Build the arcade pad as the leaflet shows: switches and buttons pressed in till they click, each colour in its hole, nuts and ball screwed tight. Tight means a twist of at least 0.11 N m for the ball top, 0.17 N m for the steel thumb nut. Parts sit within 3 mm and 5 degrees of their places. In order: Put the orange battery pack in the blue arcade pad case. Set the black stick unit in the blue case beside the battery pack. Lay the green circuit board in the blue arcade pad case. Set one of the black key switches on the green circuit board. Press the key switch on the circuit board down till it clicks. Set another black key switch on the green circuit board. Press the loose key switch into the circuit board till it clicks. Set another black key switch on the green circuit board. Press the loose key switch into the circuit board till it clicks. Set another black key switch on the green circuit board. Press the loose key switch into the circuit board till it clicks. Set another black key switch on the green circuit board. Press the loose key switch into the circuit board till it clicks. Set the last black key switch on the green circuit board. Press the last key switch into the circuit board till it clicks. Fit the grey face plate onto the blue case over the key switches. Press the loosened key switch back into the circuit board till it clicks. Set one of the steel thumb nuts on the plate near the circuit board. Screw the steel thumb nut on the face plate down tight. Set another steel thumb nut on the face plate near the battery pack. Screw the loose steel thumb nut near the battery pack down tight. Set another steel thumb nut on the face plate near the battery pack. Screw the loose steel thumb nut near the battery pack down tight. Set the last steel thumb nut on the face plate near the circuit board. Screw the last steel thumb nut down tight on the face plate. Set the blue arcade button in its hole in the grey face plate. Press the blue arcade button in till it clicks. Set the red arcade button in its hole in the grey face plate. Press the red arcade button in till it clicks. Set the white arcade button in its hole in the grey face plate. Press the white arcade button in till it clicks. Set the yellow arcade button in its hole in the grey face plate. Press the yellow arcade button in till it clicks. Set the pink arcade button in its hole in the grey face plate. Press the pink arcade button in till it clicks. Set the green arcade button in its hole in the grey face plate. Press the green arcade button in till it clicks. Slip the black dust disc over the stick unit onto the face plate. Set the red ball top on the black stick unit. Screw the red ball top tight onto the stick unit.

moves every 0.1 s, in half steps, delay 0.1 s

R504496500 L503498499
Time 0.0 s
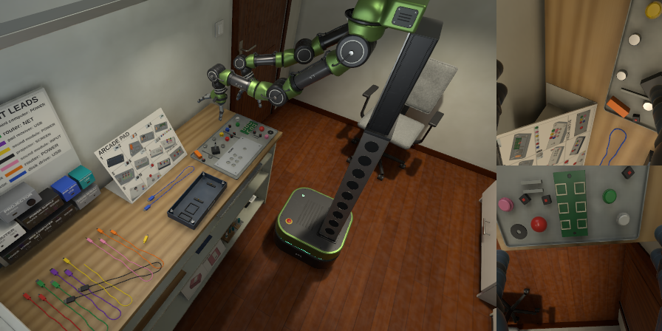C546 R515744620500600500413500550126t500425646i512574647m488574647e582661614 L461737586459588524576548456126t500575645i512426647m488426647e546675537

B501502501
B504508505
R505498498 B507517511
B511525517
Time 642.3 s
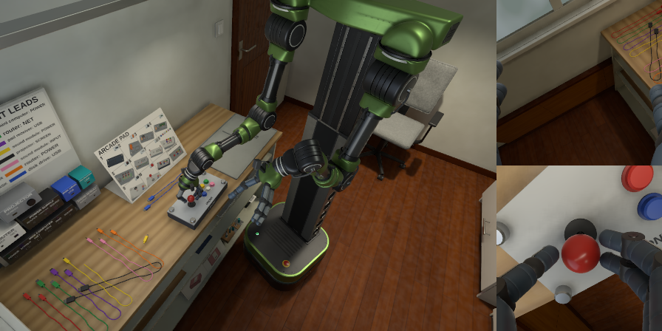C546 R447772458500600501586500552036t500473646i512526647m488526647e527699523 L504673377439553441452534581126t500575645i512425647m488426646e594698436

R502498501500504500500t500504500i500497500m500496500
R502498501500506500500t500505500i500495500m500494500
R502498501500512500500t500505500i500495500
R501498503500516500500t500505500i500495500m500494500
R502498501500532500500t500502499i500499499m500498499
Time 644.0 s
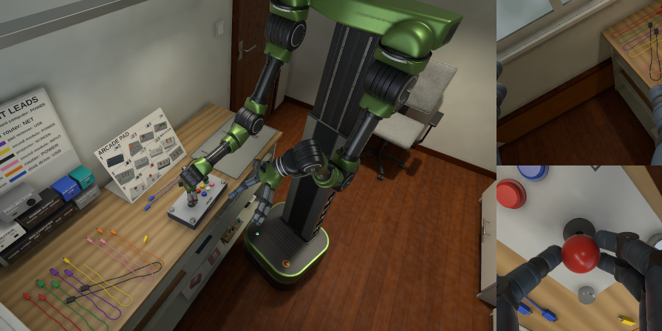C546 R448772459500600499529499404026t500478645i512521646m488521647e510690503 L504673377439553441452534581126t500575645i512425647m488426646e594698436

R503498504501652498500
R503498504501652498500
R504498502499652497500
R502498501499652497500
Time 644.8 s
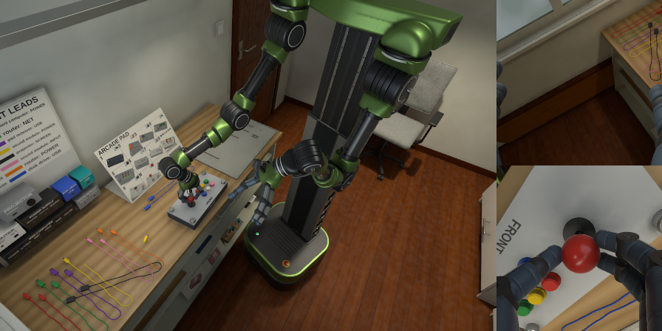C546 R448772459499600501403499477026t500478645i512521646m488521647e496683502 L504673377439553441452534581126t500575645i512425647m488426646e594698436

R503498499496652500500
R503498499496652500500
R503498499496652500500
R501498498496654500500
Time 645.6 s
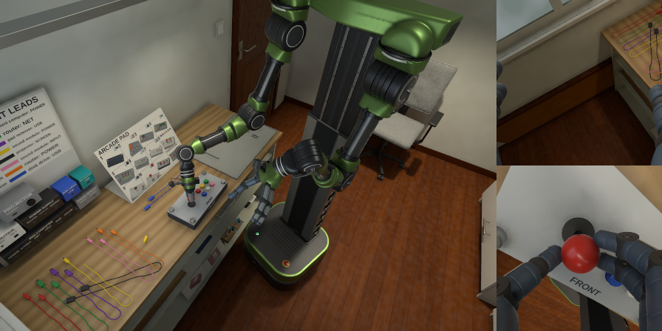C546 R448772459501600503484498599026t500478645i512521646m488521647e516696520 L504673377439553441452534581126t500575645i512425647m488426646e594698436

R499498497496562505500
hold
hold
hold
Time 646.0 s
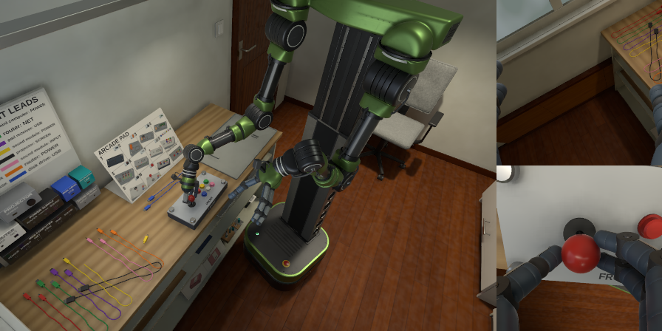C546 R448772458501600501530499596026t500478645i512521646m488521647e523698523 L504673377439553441452534581126t500575645i512425647m488426646e594698436

hold
R502496501499496502500t500506498i500496499m500494498
R502496501499490502500t500502500i500499500m500498500
R502496501500478500500t500499500i500501500m500501500
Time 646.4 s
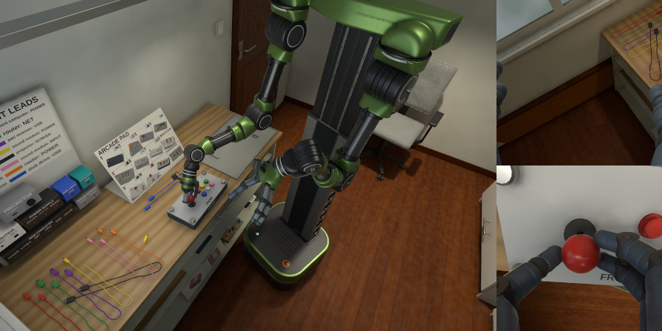C546 R448772458500600500530500595027t500477645i512521646m488521647e523698523 L504673377439553441452534581126t500575645i512425647m488426646e594698436

R502496501500460500500t500498500i500502500m500502500
R501498503500424500500t500497500i500503500m500503500
R501498503500386500500t500497500i500503500m500503500
R502498501498360499500i500502500
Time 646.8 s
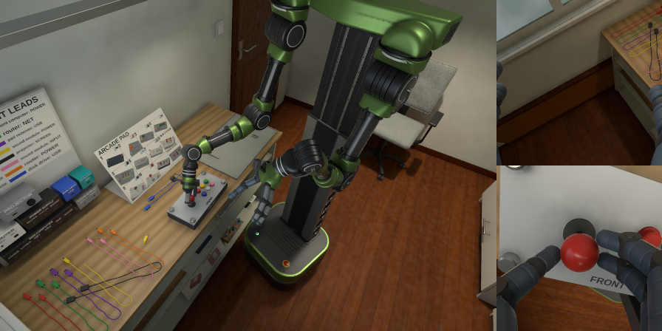C546 R448772459500600501504499600032t500474645i512524646m488524647e521698522 L504673377439553441452534581126t500575645i512425647m488426646e594698436

R503498499499346497500
R503496499499342497500m500502500
R503496499499340497500
R503496499500340496500i500501500
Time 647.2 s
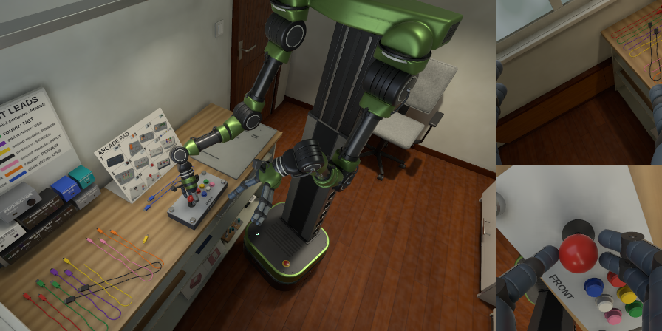C546 R448772459498600501430498571036t500473645i512525647m488526647e509693516 L504673377439553441452534581126t500575645i512425647m488426646e594698436

R504496502502340496500
R504494502502340496500
R505494503504340497500m500500499
R504494502504340497500
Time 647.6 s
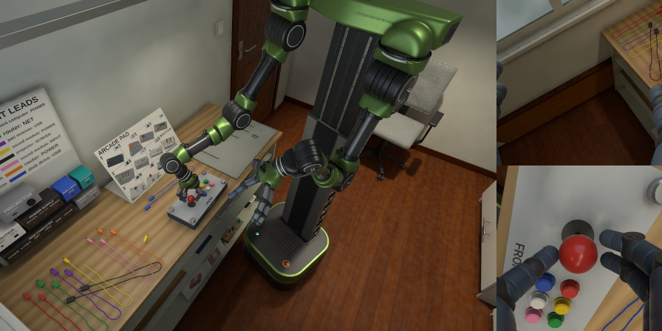C546 R447772458499600499400499492036t500473645i512526647m488527647e498685505 L504673377439553441452534581126t500575645i512425647m488426646e594698436

R505496504503340499500
R503496504503340499500
R503498504503340499500
R501498503504340502500
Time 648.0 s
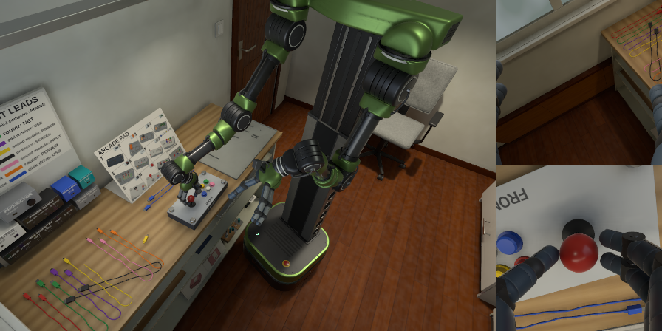C546 R448772458500600498441499419036t500473645i512526647m488526646e497682498 L504673377439553441452534581126t500575645i512425647m488426646e594698436

R501498503504340502500
R501498503503340504500
R500498504503348504500
R500498504503386504500
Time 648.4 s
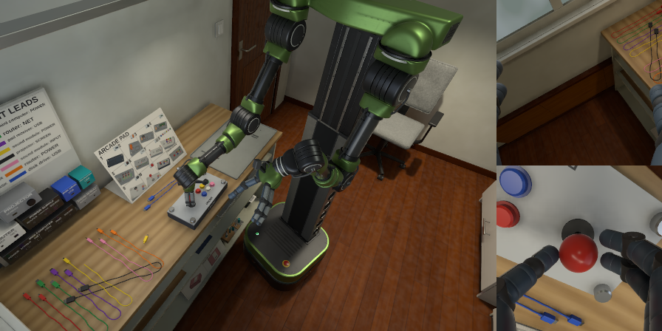C546 R448772458501600499523499403036t500473645i512526647m488527646e506688500 L504673377439553441452534581126t500575645i512425647m488426646e594698436

hold
hold
hold
hold
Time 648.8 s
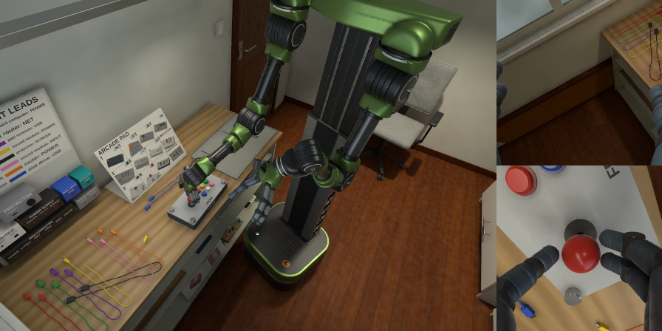C546 R448772459501600501558500419036t500473645i512526647m488527646e514692506 L504673377439553441452534581126t500575645i512425647m488426646e594698436

hold
R502498501499502502500t500504500i500496500m500496500
R502500501499506502500t500505500i500495500
R502500501500510500500t500505500i500495500m500496500
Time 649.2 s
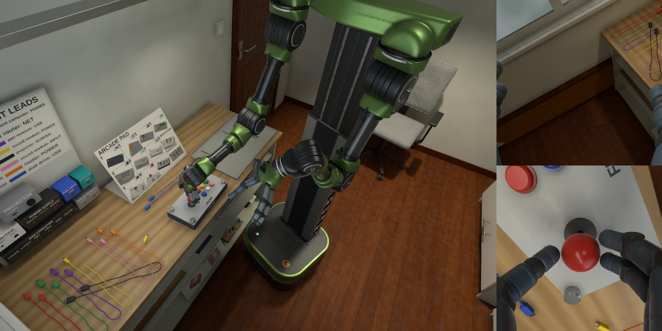C546 R447772459500600500558500419033t500475645i512525647m488525646e514692506 L504673377439553441452534581126t500575645i512425647m488426646e594698436

R502500501500518500500t500502500i500495500m500496500
R502498501500532500500t500499500i500499500m500496500
R502498501500550500500i500501500m500499500
R502498501498584499500t500505499i500498499m500499500
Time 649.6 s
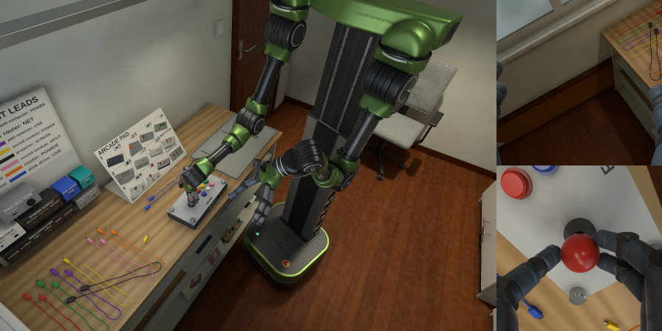C546 R448772459500600500549500413029t500475646i512522647m488522647e513692505 L504673377439553441452534581126t500575645i512425647m488426646e594698436

R502498501498614499500t500509498i500495499m500496499
R503498504500638500500t500507498i500496499m500498499
R503498504501648498500i500495499m500497499
R503498504501652498500t500506498i500494498m500496498
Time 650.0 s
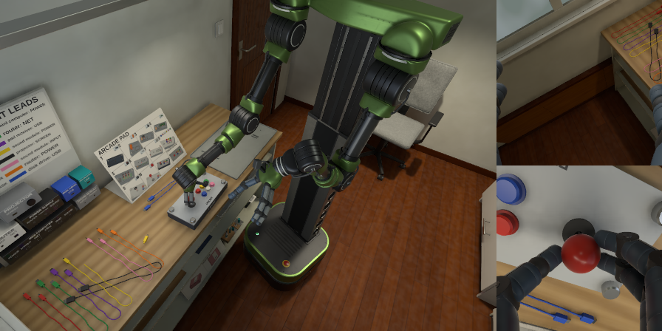C546 R448772458499600499490499400026t500478645i512521647m488522646e505687499 L504673377439553441452534581126t500575645i512425647m488426646e594698436

R503498504501654498500
R504498502501654498500t500507498i500493498m500495499
R504496502501656498500t500508498m500495499
R504496502501656498500
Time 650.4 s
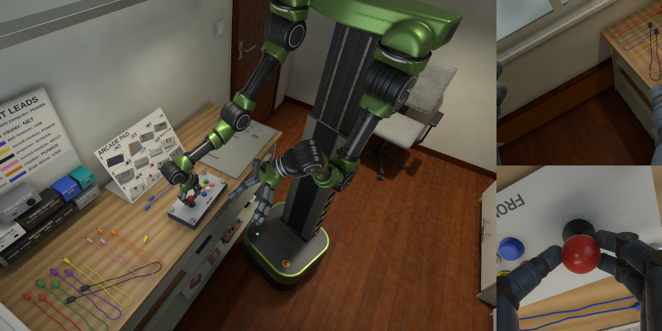C546 R448773458499600500420499440026t500478645i512521646m488521646e496681498 L504673377439553441452534581126t500575645i512425647m488426646e594698436

R504498502499654497500
R503498504499654497500
R502498501498646499500
R504496502498608499500
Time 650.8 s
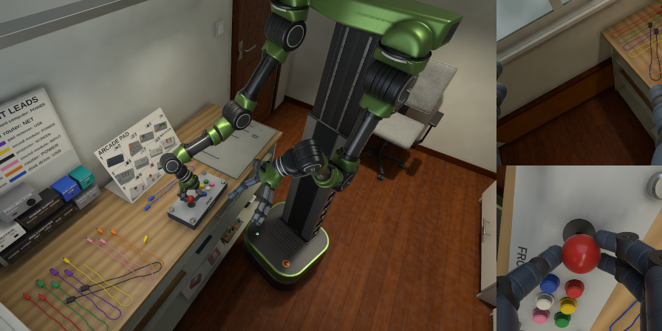C546 R448772458499600501402499520026t500478645i512521646m488521646e498685505 L504673377439553441452534581126t500575645i512425647m488426646e594698436

R504496502498564499500
hold
hold
hold
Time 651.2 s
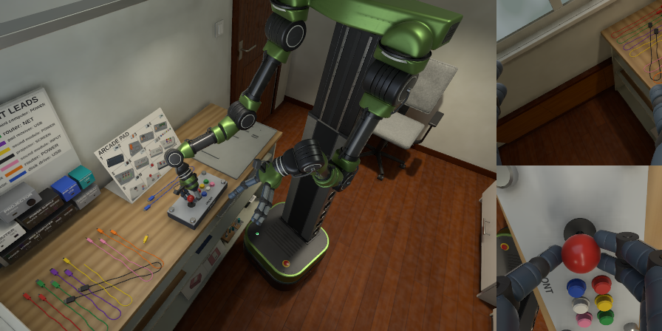C546 R448772458500600501416500554026t500478645i512521646m488521646e503690511 L504673377439553441452534581126t500575645i512425647m488426646e594698436

hold
R502498501500510500500t500509497i500491498m500494498
R502498501500522500500t500513495i500488496m500490497
R502498501500550500500t500514495
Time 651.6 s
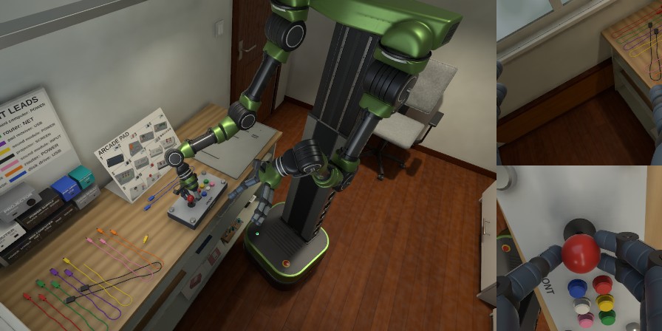C546 R448772458500600501417500556025t500478645i512521646m488521646e503690512 L504673377439553441452534581126t500575645i512425647m488426646e594698436

R502498501499574502500i500487496m500489497
R502498501499594502500
R502498501497602501500
R502496501497606501500
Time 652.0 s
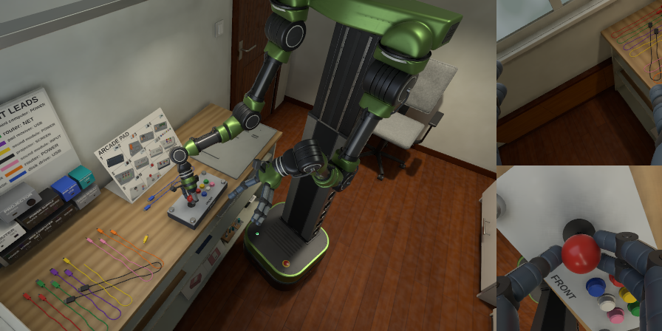C546 R448772458500600501445499584025t500479645i512521646m488520646e508693515 L504673377439553441452534581126t500575645i512425647m488426646e594698436

R503496499497600501500
R503496499497574501500
hold
R502498501499518502500
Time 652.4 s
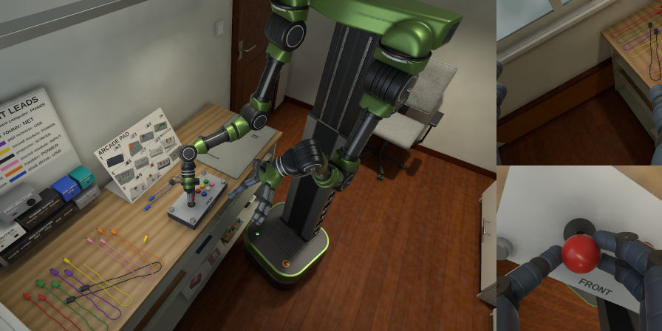C546 R448772458500600500491500600025t500479645i512521646m488521646e517697520 L504673377439553441452534581126t500575645i512425647m488426646e594698436

hold
hold
R502496501500502500500
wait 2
R502498501500510500500
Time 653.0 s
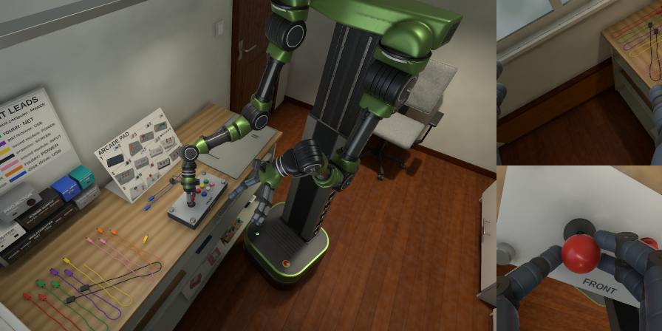C546 R448772458500600500496500600025t500479645i512520646m488521646e519697521 L504673377439553441452534581126t500575645i512425647m488426646e594698436

R502498501500522500500
R502498501500538500500
R500498500499552502500
R500498500499560502500
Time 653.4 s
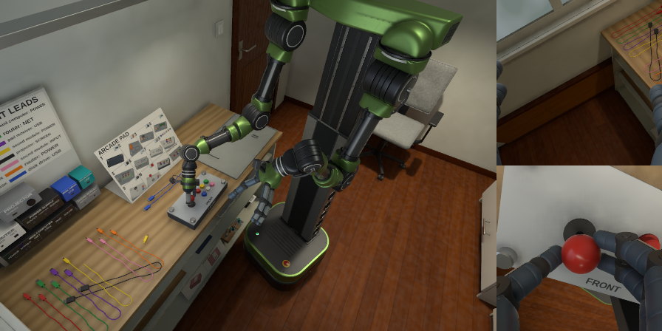C546 R448772458500600501505499600025t500479645i512520646m488521646e520697521 L504673377439553441452534581126t500575645i512425647m488426646e594698436

R502496501497560501500
R503496499497546501500
Ri500492497m500487495
hold
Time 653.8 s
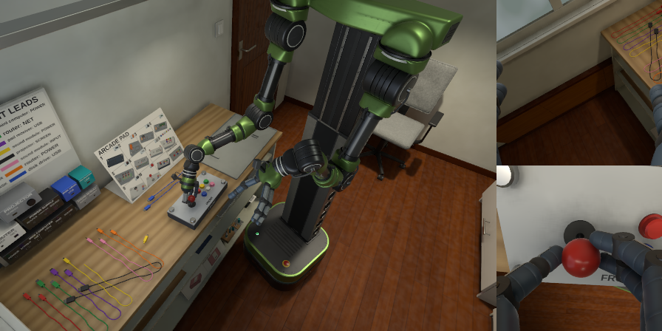C546 R447772458500600500534500594024t500479645i512517646m488522647e523698523 L504673377439553441452534581126t500575645i512425647m488426646e594698436

hold
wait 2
R502498501500502500500
hold
Rt500507498i500497499m500493498
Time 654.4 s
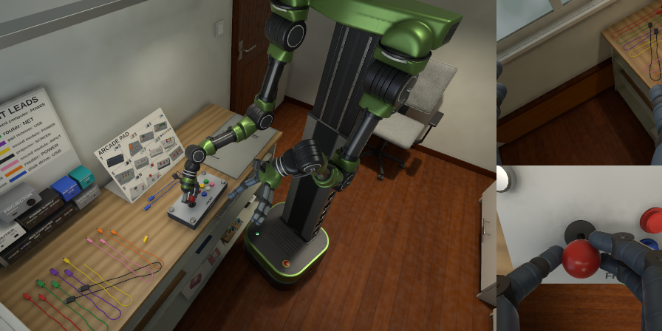C546 R448772458500600500538500592024t500479645i512517645m488523646e524698523 L504673377439553441452534581126t500575645i512425647m488426646e594698436

Rt500500501i500500501m500500501
Rt500498500i500501500m500501500
Rt500497500i500503500m500502500
Rt500497499i500504499m500503499
Rt500495500i500508501m500505500
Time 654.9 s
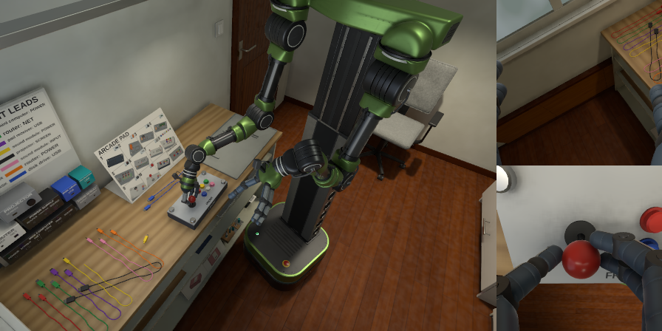C546 R448772458500600500539500592028t500476645i512518646m488525647e524698523 L504673377439553441452534581126t500575645i512425647m488426646e594698436

Ri500508501m500503500
Rm500501500
R502498501500492500500
R502498501500476500500
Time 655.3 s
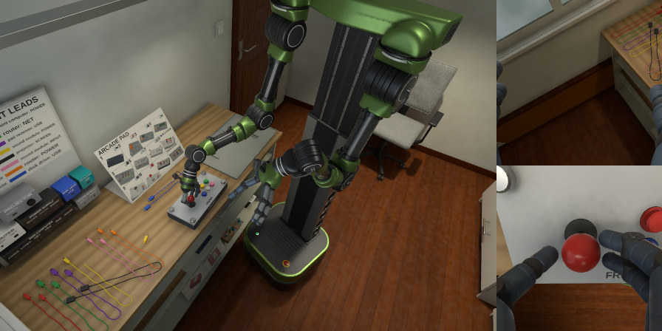C546 R448772458500600500539500592038t500472645i512526646m488528646e524698523 L504673377439553441452534581126t500575645i512425647m488426646e594698436

R501498503500456500500
R502498501500436500500
R502498501500442500500
R502498501500470500500
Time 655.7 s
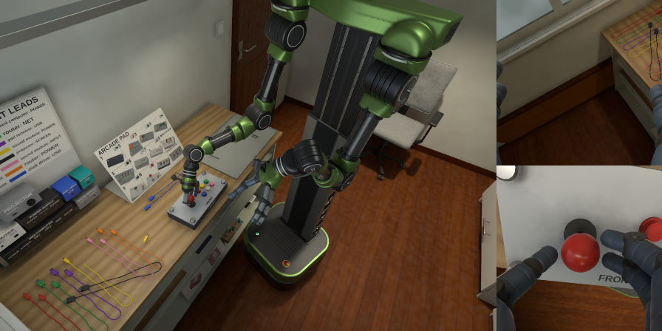C546 R448772458500600500521500598039t500472645i512527646m488528646e522698522 L504673377439553441452534581126t500575645i512425647m488426646e594698436

R500496500500496500500
R502498501
hold
hold
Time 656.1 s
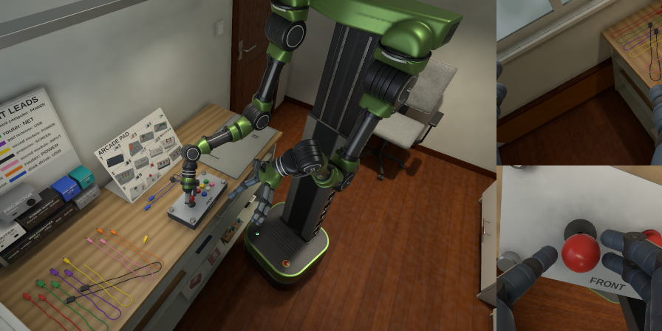C546 R448772458500600500509500600039t500472645i512527646m488528646e520698522 L504673377439553441452534581126t500575645i512425647m488426646e594698436

hold
Rt500504500i500496500m500496500
Rt500505500
Ri500496500m500496500
Rt500505500i500496500m500496500
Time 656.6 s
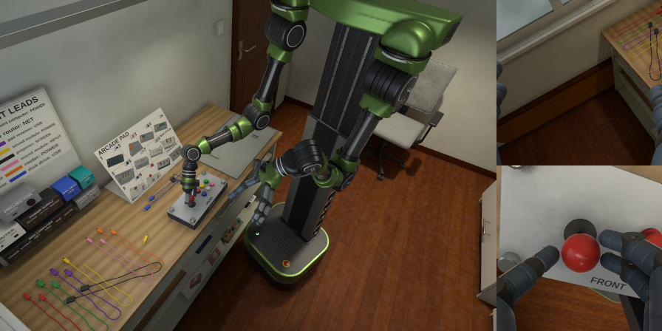C546 R448772458500600501510499599034t500474645i512525646m488526646e520698522 L504673377439553441452534581126t500575645i512425647m488426646e594698436

Rt500504500i500496500m500496500
Rt500499500i500501500m500496500
Rt500507498i500495499m500495499
Rt500515494i500489496m500490496
R502498501498502499500t500519493i500486496m500488496
R502498501498514499500t500514495i500489497m500490497
